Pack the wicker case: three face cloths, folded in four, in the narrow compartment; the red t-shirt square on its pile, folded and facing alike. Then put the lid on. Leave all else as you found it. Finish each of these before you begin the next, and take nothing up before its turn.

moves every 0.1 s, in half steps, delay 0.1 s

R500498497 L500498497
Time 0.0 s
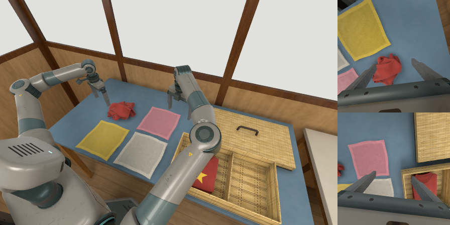C546 R516665408500600500578500438128e532610325 L383684454500600500422500562128e310628413

B500498506
B501494519
B502489538
B504484553
B504481562
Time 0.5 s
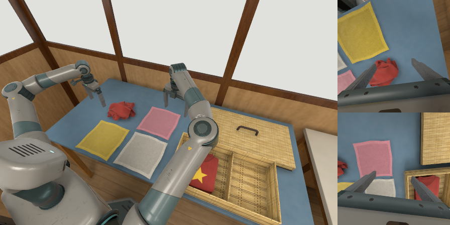C546 R509665415500600500583500444128e531610331 L373684450500600500417500556128e304628406

B504481563
B504483557
B503487545
B502492529
hold
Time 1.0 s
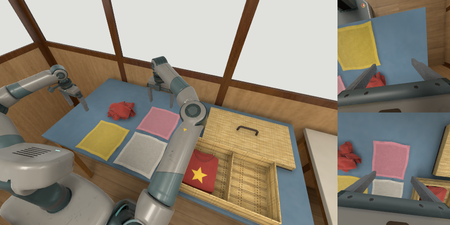C546 R486665429500600500592500462128e524610354 L346684436500600500407500538128e287629376

hold
hold
hold
R502498496500502500493 L509496498500502500493
R505500496500504500486 L517498499500504500486
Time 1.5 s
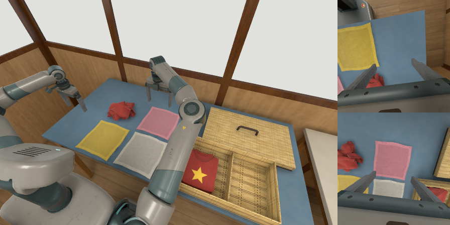C546 R486665429500600500592500462121e524610354 L346684436500600500407500538122e287628376

R509504495500510500500 L534498504500510500500
R514508495500514500494 L549498505500514500494
R516512495500520500500 L567498509500520500500
R518514494500524500493 L581498511500524500493
R521516494500528500500 L595498512502528499500
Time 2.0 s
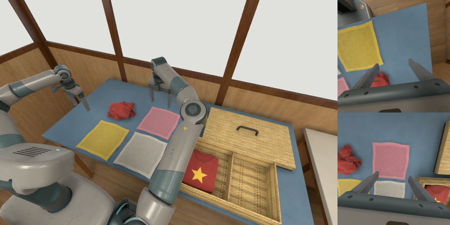C546 R488667429500600499588500452101e526611353 L356684438500600499412500548101e293625382

R524518492500530500493 L605500515502532499493e573466555
R527520492500534500500 L615500515502534499500
R527522492500536500493 L623500516500536500493
R527524492500540500500 L629498517500538500500
R530526492502540499493 L632500517502542499493
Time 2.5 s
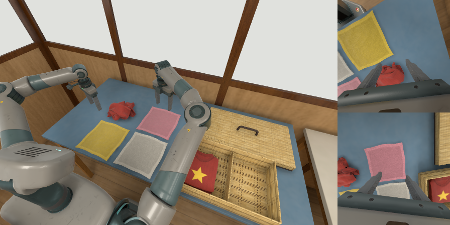C546 R493672428500600499573499432087e530613352 L381684442500600499427500568087e310618395

R530528492502542499500 L635500518502542499500e610482557
R528528494500542500494 L633500516502542499494e613484552
R527528492500542500500 L631500513502542499500e615488548
R527528492500542500493 L627502514502542499493e613496542
R525528493500542500500 L620502511502542499500e608500535
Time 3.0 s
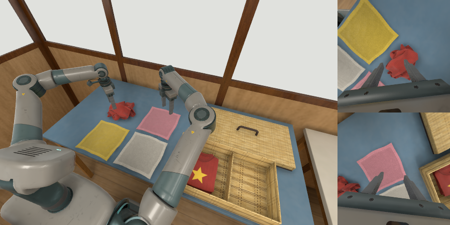C546 R500678427501600499548499413067e534615350 L408685446500600500452500587067e334615405

R521528494501540502493 L612502507502540499493e604504531
R519530495500538500500 L600502506502538499500e595506525
R518530497502536499497 L591502503500536497497e587508521
R515530496502534499500 L581506501502534499500
R513532497500534500497 L574512498502534499497
